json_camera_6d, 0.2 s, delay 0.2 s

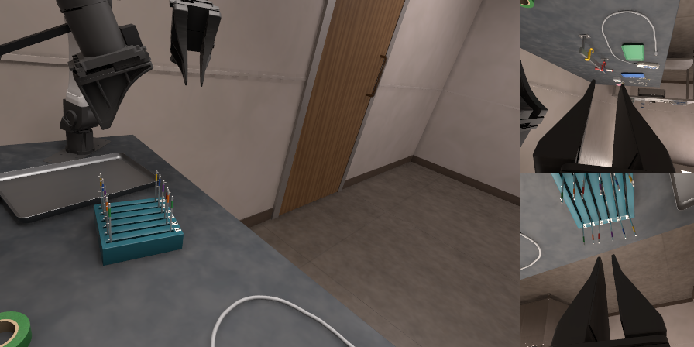R -237 -80 449, 15 79 60, -51 -46 73, 10. L -120 -171 541, 14 94 -31, 94 -2 35, 24. Camera 1231, 20 -89 -42
{"right": {"position": [-0.237, -0.080, 0.449], "rotation": [-0.846, 0.413, -0.337, -0.512, -0.455, 0.728], "gripper": 0.010}, "left": {"position": [-0.120, -0.171, 0.541], "rotation": [-0.323, 0.341, 0.883, 0.936, -0.020, 0.350], "gripper": 0.024}}

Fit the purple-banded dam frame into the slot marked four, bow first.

{"done": true}
